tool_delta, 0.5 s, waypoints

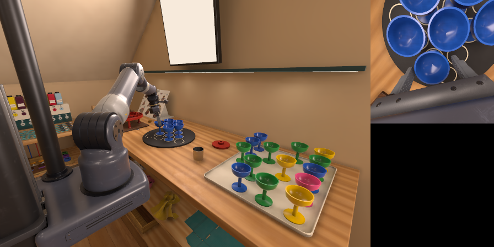R -189 345 1127, 18 98 4, 21 0 -98, 84. Base. Camera 445, -1 30 95, 100 2 0

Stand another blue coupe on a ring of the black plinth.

R513518468500499501500 B500500500
